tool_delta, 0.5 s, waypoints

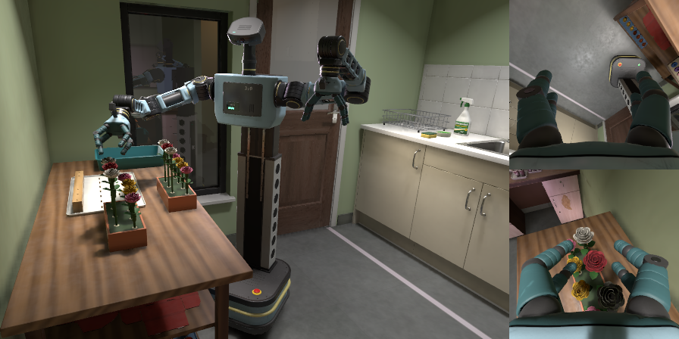R -464 279 1118, 6 56 -83, -100 0 -7, 55, tips 19 -36 131, 19 35 131, -19 35 131, -19 -35 131. L 236 161 1134, 0 100 0, -91 0 42, 112, tips 19 66 131, 19 -66 131, -19 -66 131, -19 66 131. Base. Camera 578, 1 29 96, 100 -3 0

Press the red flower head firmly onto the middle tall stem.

R467495376498499501531t500485500i500516500m500516500r500484500 L499501499500500500500
